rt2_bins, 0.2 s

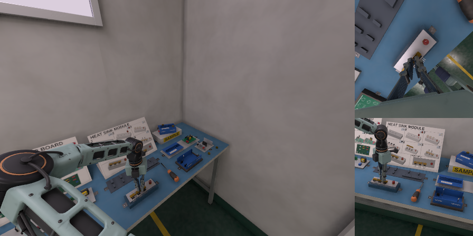R 389 -263 921, 0 0 -100, -80 -60 0, 7. Base. Camera -34 56 1569, 46 -78 -42, -86 -50 0

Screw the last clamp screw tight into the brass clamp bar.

0 128 128 128 128 128 128 230 128 128 128
